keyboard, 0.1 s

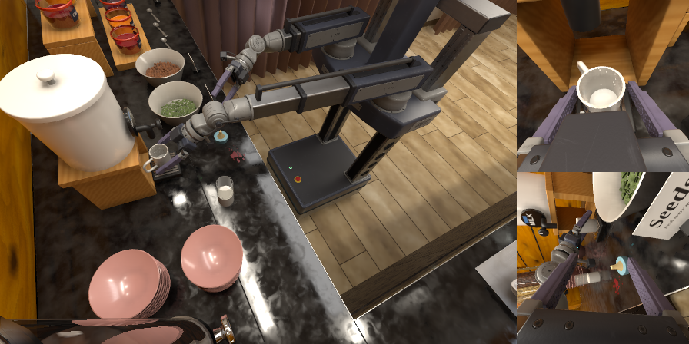R -92 615 657, -50 37 -78, 23 93 30, 80. L -267 662 429, -76 57 -30, -36 0 93, 80. Camera 715, 6 86 51, 100 -8 0

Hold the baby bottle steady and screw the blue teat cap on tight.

R> d1 s2 i1 j1 L> d15 r2 w5 j1
